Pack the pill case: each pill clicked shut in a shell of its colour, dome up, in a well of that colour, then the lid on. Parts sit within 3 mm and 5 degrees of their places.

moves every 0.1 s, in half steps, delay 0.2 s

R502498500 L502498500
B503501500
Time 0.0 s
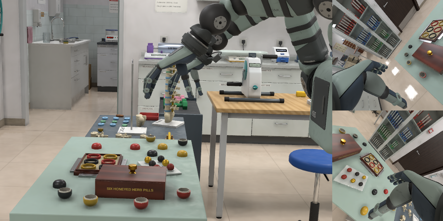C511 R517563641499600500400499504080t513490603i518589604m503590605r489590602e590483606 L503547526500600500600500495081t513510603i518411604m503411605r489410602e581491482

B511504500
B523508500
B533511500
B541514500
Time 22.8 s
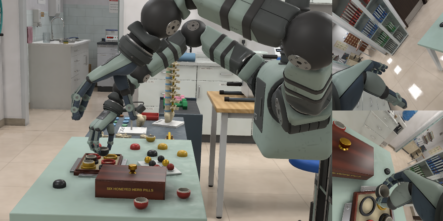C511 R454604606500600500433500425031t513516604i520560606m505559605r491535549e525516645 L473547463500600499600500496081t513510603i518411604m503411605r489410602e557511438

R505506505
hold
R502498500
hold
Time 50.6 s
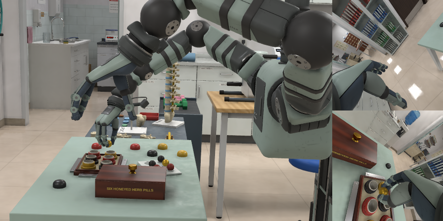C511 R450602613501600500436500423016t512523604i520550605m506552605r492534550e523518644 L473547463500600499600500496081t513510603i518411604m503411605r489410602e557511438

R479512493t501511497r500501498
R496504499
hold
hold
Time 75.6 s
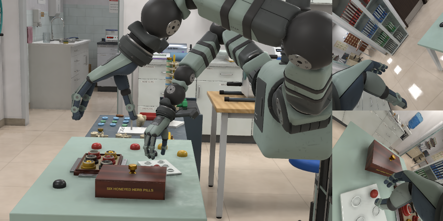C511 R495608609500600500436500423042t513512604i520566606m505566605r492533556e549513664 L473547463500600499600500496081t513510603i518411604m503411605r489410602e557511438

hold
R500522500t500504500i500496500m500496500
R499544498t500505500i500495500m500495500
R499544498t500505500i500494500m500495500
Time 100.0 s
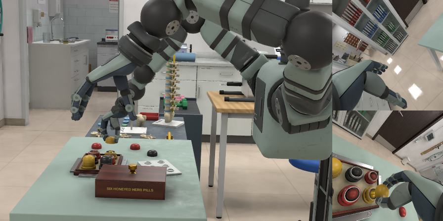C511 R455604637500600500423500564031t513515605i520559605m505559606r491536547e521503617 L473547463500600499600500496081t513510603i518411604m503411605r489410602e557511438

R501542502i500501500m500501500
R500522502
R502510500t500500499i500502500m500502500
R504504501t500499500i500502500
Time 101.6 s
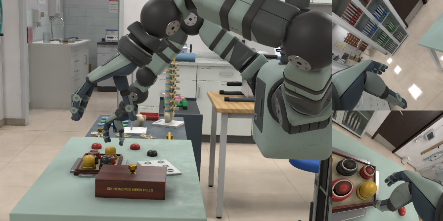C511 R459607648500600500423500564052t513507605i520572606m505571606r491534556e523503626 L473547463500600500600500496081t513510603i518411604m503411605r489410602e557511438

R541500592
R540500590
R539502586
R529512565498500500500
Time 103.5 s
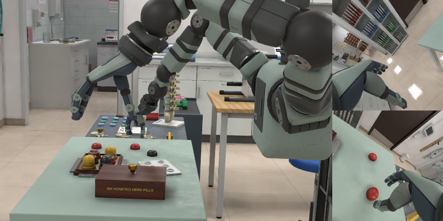C511 R473610681500600500423500564052t513507605i520572606m505571606r491534556e532506645 L473547463500600499600500496081t513510603i518411604m503411605r489410602e557511438

R500524500t500504500i500498500m500496500
R498548500t500505500i500496500m500494500
R498550500t500505500
R500538500t500505500i500496500m500494500
R502522500t500504500i500495500m500494500
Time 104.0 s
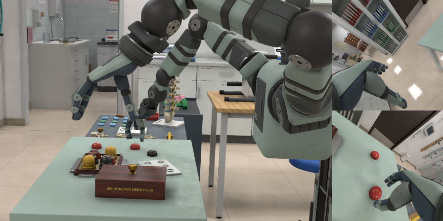C511 R473616681501600500423501564046t513510605i520569606m505567606r491534556e528512646 L473547463500600499600500496081t513510603i518411604m503411605r489410602e557511438

R502510500t500504500i500495500m500494500
Rt500504500i500495500m500494500
R502496499t500504500i500494500m500494500
R502480499t500499500i500494500m500499499
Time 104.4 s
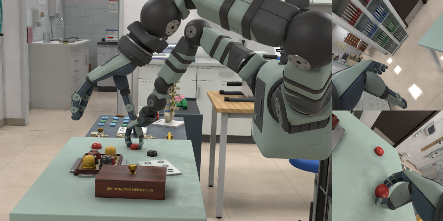C511 R472621681500600500424500564036t513514605i520564606m505561606r491534556e527514647 L473547463500600499600500496081t513510603i518411604m503411605r489410602e557511438

R499458498i500494500
R488438481t500503499i500498499m500496498
R476426463t500510499i500498499m500494499r500500499
R462432445t501513498i500497499m500493499r500500497
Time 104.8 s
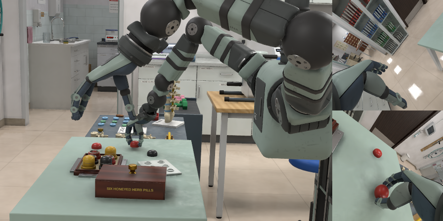C511 R472615680500600500424500564034t513512605i520559606m505559605r491534556e529509645 L473547463500600499600500496081t513510603i518411604m503411605r489410602e557511438

R449448430t501511499m500495499
R443466422i499496499m500494498
R441478420r500500498
R440486417t500510498r500500498
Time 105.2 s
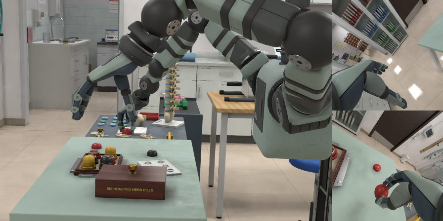C511 R462602667500600500423500564031t513515605i520559605m505558606r491534553e527502633 L473547463500600499600500496081t513510603i518411604m503411605r489410602e557511438

R442492418t500511498r500500498
R442500418502500500500r500500498
R445506423r500501498
R460518445t500511498r500501498
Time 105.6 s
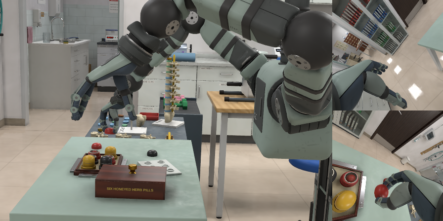C511 R449599648500600500423501564031t513515605i520559605m505558606r491534551e520505620 L473547463500600499600500496081t513510603i518411604m503411605r489410602e557511438

R477524468i500495499m500494498r500501498
R491518487500498502500t500512498m500493498r500501498
hold
Ri499495499r500501499
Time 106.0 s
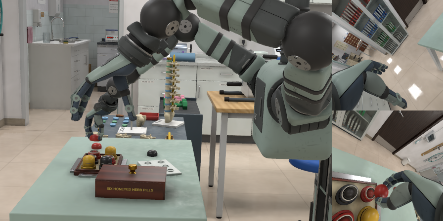C511 R441604637501600500423500564031t513515604i520559605m506558606r491535548e515511615 L473547463500600499600500496081t513510603i518411604m503411605r489410602e557511438

Rr500501499
Rt500513498
hold
hold
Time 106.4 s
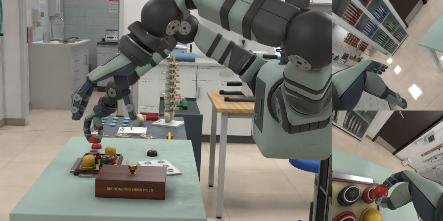C511 R441604637500600500423500564031t513515605i520559605m506557606r491536547e515511615 L473547463500600499600500496081t513510603i518411604m503411605r489410602e557511438

hold
hold
R503500503
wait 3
R500500500506500491500m499492497
R498502500512500484500
R498500500509500488500
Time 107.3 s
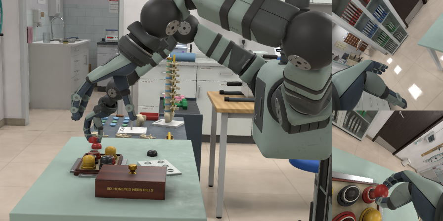C511 R441604638501600501423500564031t513515605i520559605m506557606r491536547e515512614 L473547463500600499600500496081t513510603i518411604m503411605r489410602e557511438

hold
R504498501
hold
hold
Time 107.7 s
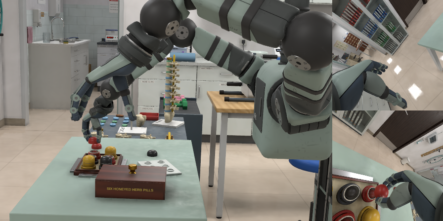C511 R440605637508599506423502564031t513515605i520559605m505557605r491536547e513513611 L473547463500600499600500496081t513510603i518411604m503411605r489410602e557511438

hold
hold
hold
R502522500t500507499i500497500m500496499
R500542500t500501500i500499500m500499500
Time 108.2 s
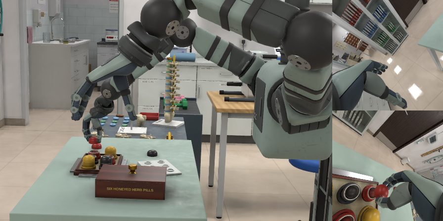C511 R441605637508599506423502564031t513515605i520559605m505557605r491536547e513513611 L473547463500600499600500496081t513510603i518411604m503411605r489410602e557511438

R500538500t500499500i500501500m500501500
R502522500
R502510500t500499500i500502500m500501500
R503506503m500501500
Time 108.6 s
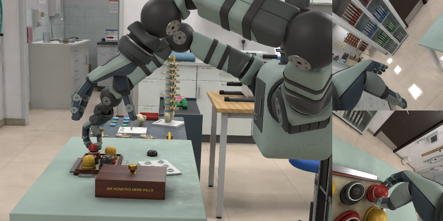C511 R440612637508599506423502564033t513513605i520560605m505558606r491536547e511518611 L473547463500600499600500496081t513510603i518411604m503411605r489410602e557511438

Rt500495500i500505500m500506500
Rt500495500i500507500m500510500r500499504
Rt500497500m500508500r500497505
R502498500t500501500r500498506
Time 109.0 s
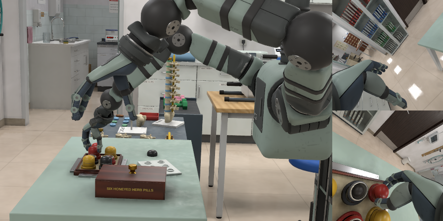C511 R440613637508599506423502564039t513510605i520563605m505562606r491536547e511519611 L473547463500600499600500496081t513510603i518411604m503411605r489410602e557511438

R502498500r500499505
Rt500502500r500500504
R503492505497500505500t500498500i500504500m500503500
R503478511490500514500t500496500i500505500m500504500
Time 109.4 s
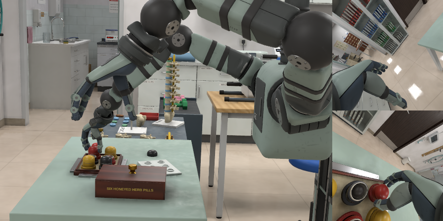C511 R440613637508599506423502564045t513510605i520567605m505568606r491534554e511519611 L473547463500600499600500496081t513510603i518411604m503411605r489410602e557511438

R503466532488500514500i500504500
R500464558
R498470578498500501500
R495480587
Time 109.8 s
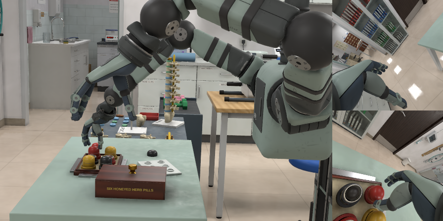C511 R440608641501600501423500564052t513507605i520572605m505572606r491534555e514514618 L473547463500600499600500496081t513510603i518411604m503411605r489410602e557511438

R494488593
R496496594
R496504592
R497512588
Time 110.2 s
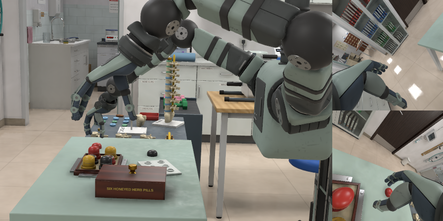C511 R438604661500600500423500564053t513506605i520572605m505572606r491534555e515517629 L473547463500600499600500496081t513510603i518411604m503411605r489410602e557511438

R497520571
R500526543
R502522519
R501510506
